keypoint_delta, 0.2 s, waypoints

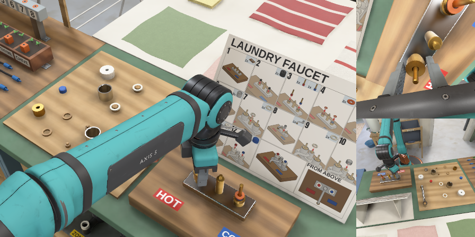R 53 783 580, 0 100 0, 11 0 -99, 38. Camera 873, 0 72 69, 100 0 0

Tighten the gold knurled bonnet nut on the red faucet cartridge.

R500500500497500481502500518
